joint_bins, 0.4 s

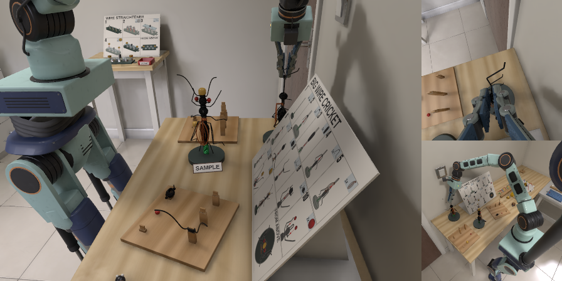R joints 26 56 48 76 -14 56 104, 637 136 238, 3 46 -89, 100 -4 1, 8. Torso joints 427. Base. Camera 532 -727 489, -12 86 -49, 99 12 -5

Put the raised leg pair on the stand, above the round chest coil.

125 137 122 129 127 119 125 0 128 128 128 128
